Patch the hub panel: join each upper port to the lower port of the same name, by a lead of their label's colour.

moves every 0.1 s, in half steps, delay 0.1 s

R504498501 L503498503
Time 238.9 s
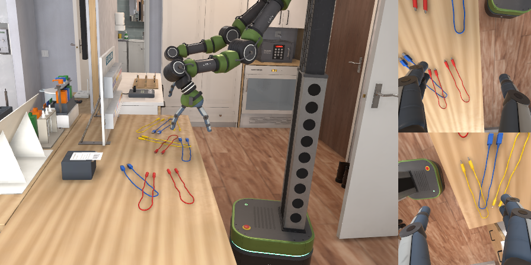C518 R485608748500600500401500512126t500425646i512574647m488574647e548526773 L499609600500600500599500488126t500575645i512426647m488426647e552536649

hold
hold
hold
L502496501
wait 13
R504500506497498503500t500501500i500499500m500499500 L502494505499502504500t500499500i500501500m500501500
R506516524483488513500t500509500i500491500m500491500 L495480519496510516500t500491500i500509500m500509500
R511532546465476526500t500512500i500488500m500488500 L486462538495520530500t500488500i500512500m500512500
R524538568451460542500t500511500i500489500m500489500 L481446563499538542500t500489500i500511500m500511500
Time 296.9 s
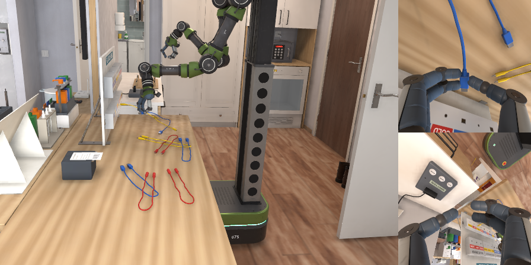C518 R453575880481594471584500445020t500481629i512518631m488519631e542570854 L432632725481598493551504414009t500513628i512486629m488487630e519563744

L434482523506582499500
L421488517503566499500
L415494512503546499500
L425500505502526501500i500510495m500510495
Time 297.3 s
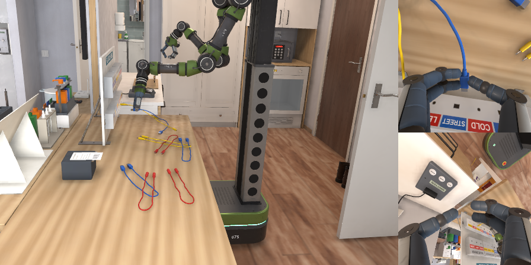C518 R453575880481594471584500445020t500481629i512518631m488519631e542570854 L421629729482598504512506401009t500513628i512486629m488487630e516562745

L440502500t500488494i500511494m500511494
L462502499t500487492i500513493m500512493
L478502497t500490495i500510495m500510495
L489500498t500491495m500509495
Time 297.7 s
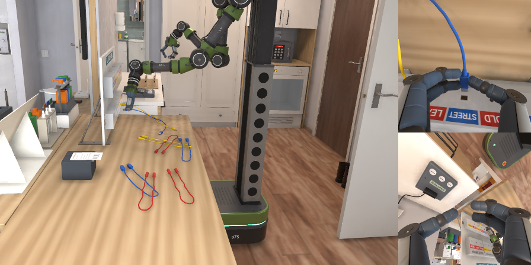C518 R452575880481594471584500445020t500481629i512518631m488519631e542570854 L411630729482598506504507400009t500513628i512486629m488488630e506556744

hold
hold
hold
hold
L494496498502500501500
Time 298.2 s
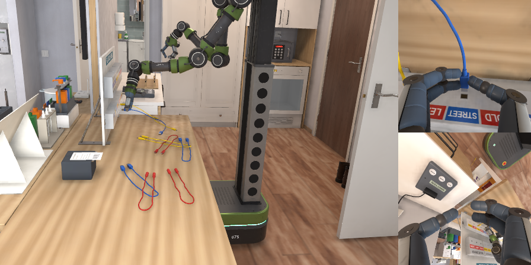C518 R453575880481594471584500445020t500481629i512518631m488519631e542570854 L410630729482598506504507400009t500513628i512486630m488488630e505556744

L487492498505502503500
L482492498
L482496498
L483498496
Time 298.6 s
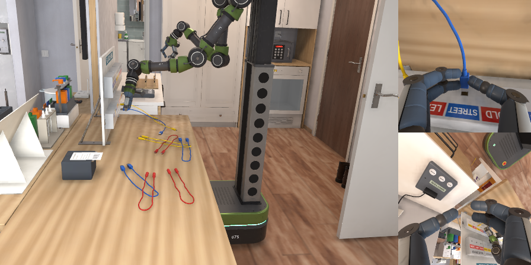C518 R453575880481594471584500445020t500481629i512518631m488519631e542570854 L409629729481598508503509400009t500513628i512486630m488488630e503555744

L483498496
L487498498
L489498498
hold
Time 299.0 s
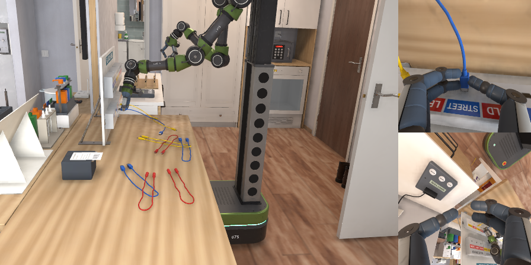C518 R452575880481594471584500445020t500481629i512518631m488519631e542570854 L406629729481598508503509400009t500513628i512486630m488488630e500553743

L494496498t500489494i500511493m500510494
Lt500488493i500513492m500512493
Lt500486492i500514492m500513493
hold
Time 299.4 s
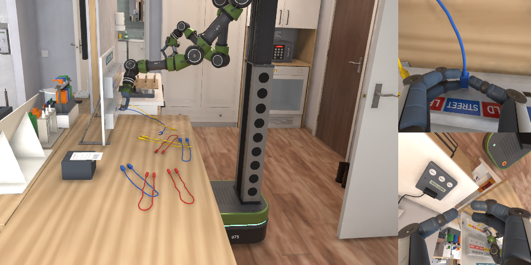C518 R453575880481594471584500445020t500481629i512518631m488519631e542570854 L405629729481598508503509400009t500513628i512486629m488488630e499552743

hold
hold
L496498499t500481487i500518488m500517489
L489498498t500480485i500519487m500518488
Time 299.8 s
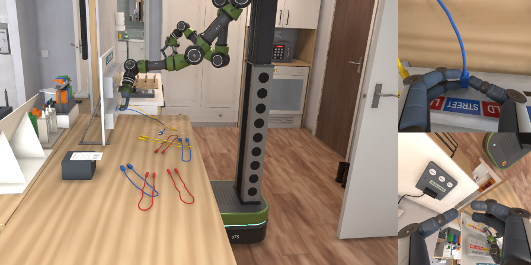C518 R453575880481594471584500445020t500481629i512518631m488519631e542570854 L405629729481598508503509400008t500513628i512486629m488488630e499552743

L485498497m500519488
L481496497t500480487i500520487
hold
hold
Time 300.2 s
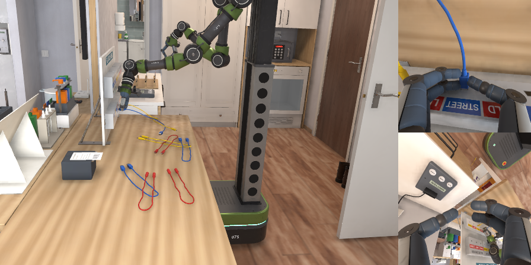C518 R453575880481594471584500445020t500481629i512518631m488519631e542570854 L404630728481598508503509400008t500512627i512486629m488488630e497550743

L489496498500500500500
L496496499
hold
hold
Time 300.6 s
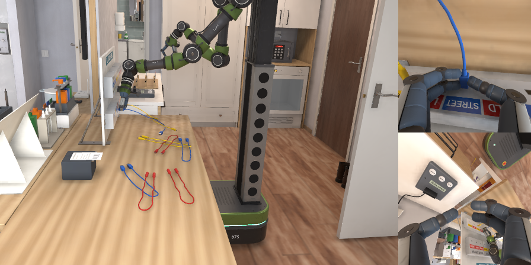C518 R453575880481594471584500445020t500481629i512518631m488519631e542570854 L403630728481598508503509400008t500512627i512486629m488488630e496550743

hold
hold
R515518488500512500500t500498500i500502500m500502500 Lt500490494i500511494m500511494
R527536475501528498500 L500494500t500500499i500501500m500501500
R535550466502554497500i500502500 L516478498t500501500i500499500m500499500
